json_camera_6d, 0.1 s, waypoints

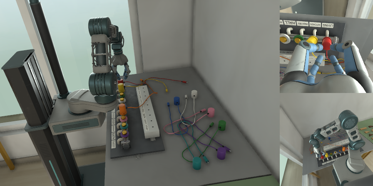R -119 -111 1470, 10 86 51, 57 -47 67, 38, tips 0 -28 156, 29 0 156, 0 29 157, -29 0 157. Base. Camera 782, -10 -85 -52
{"arm": {"position": [-0.119, -0.111, 1.470], "rotation": [-0.812, -0.223, 0.539, 0.575, -0.467, 0.672], "gripper": 0.038, "thumb": [0.000, -0.028, 0.156], "index": [0.029, 0.000, 0.156], "middle": [0.000, 0.029, 0.157], "ring": [-0.029, 0.000, 0.157]}, "base": [0.000, 0.000, 0.000]}

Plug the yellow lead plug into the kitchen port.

{"arm": {"position": [-0.049, -0.143, 1.458], "rotation": [-0.966, -0.025, 0.259, 0.244, -0.432, 0.868], "gripper": 0.045, "thumb": [0.000, -0.031, 0.157], "index": [0.031, 0.000, 0.157], "middle": [0.000, 0.032, 0.157], "ring": [-0.031, 0.000, 0.157]}, "base": [0.000, 0.000, 0.000]}
